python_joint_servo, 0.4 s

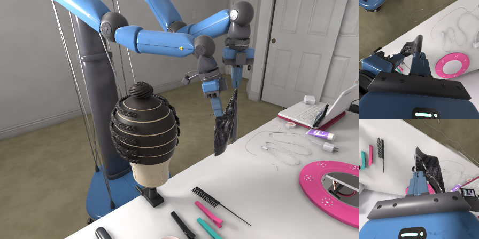R joints -30 48 38 1 -71 -6, 654 127 961, 21 15 -97, -60 80 -1, 2. L joints 0 39 71 0 -110 -39, 649 215 1042, 1 0 -100, 64 77 1, 2. Torso joints 785. Camera 1114 -410 1297, -70 55 -46, 63 77 -3
right.servo_j([-0.532, 0.845, 0.655, 0.021, -1.237, -0.112])
right.gripper.move(0.002)
left.servo_j([-0.002, 0.679, 1.246, -0.001, -1.916, -0.687])
left.gripper.move(0.002)
torso.move(0.785)

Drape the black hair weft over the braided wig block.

right.servo_j([-0.481, 0.886, 0.791, -0.002, -1.392, -0.315])
right.gripper.move(0.003)
left.servo_j([-0.001, 0.793, 1.198, 0.019, -1.914, -0.788])
left.gripper.move(0.003)
